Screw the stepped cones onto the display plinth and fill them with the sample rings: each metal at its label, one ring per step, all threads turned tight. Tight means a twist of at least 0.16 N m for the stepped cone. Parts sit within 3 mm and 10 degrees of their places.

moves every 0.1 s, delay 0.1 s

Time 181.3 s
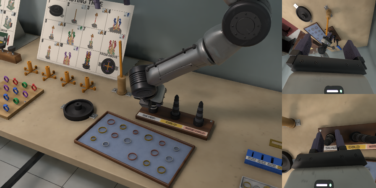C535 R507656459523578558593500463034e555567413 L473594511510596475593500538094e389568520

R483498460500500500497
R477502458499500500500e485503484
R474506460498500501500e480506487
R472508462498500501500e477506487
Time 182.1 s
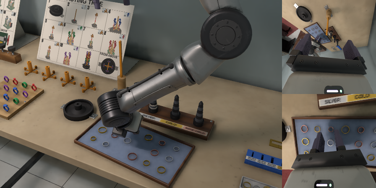C535 R489660430522580555593500462031e541569402 L473594511510596475593500538094e389568520

R498501497
hold
hold
hold
hold
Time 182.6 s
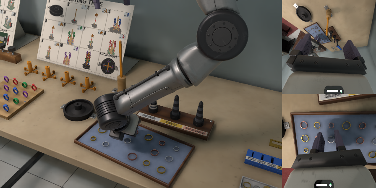C535 R488661429522581555593500462031e539570401 L473594511510596475593500538094e389568520

hold
R500506500
R500512499
R499514500
R500513499
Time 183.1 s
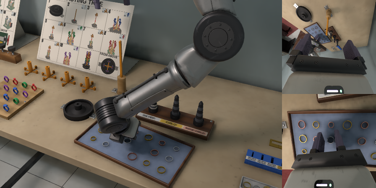C535 R488665428522581555593500463031e537571402 L473594511510596475593500538094e389568520

R500508499
hold
hold
R500500500500500500489
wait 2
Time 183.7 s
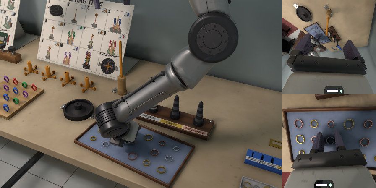C535 R488667428522581555593500462031e535571402 L473594511510596475593500538094e389568520

hold
hold
hold
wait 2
R501492503
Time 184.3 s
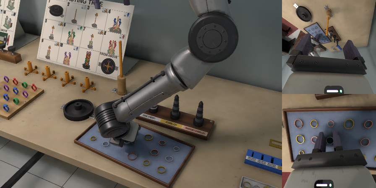C535 R488667428522581555593500462023e535571402 L473594511510596475593500538094e389568520

R504482507
R510474516
R516469525500500500500
R519468532e533489509
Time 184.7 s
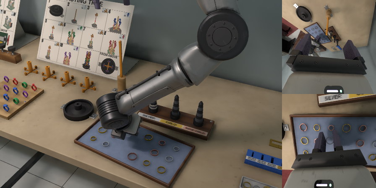C535 R490660431522581555593500463023e541569402 L473594511510596475593500538094e389568520

R520470534
R519471534
R520473534
R522479537
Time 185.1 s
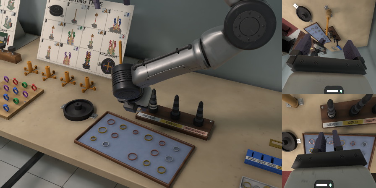C535 R498646445522581554593500462023e555564405 L473594511510596475593500538094e389568520

R523486539
R518493532
R512497521
R506499510
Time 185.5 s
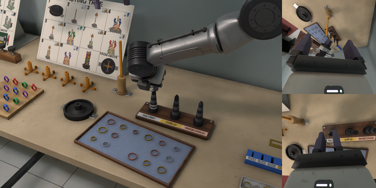C535 R508639462522581554593500463023e564560411 L473594511510596475593500538094e389568520

R502500504
hold
hold
hold
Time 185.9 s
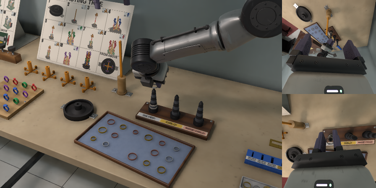C535 R509639463522581555593500463023e564560412 L473594511510596475593500538094e389568520

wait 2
R500506500498500501500
R500513500496500502500
R501519501494500502500
R500523501493500503500
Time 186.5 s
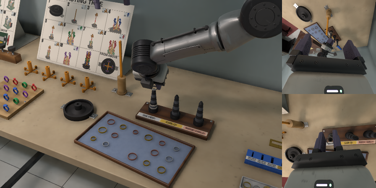C535 R509643463520583551593500462023e564561414 L473594511510596475593500538094e389568520

R500520501494500502500
R500515501495500502500
R501510500e499502508
R501507501
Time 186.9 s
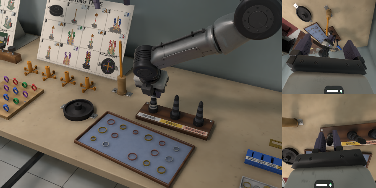C535 R509651464518588544593500462023e562563417 L473594511510596475593500538094e389568520

R500504500501500499500
R499502499504500498500
R499501499510500496500
R499502499514500495490
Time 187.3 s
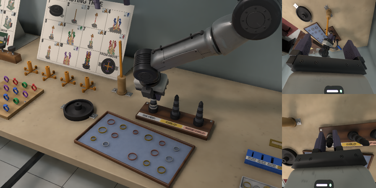C535 R509652463519587546593500462023e561564417 L473594511510596475593500538094e389568520

R499503500511500496490
R500504500505500498490
R500503501
hold
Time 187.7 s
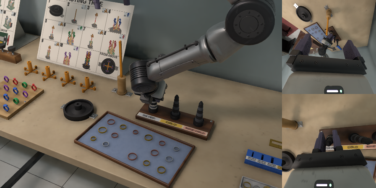C535 R509654463524578558593500462022e557566414 L473594511510596475593500538094e389568520

hold
hold
hold
R500500500500500500510
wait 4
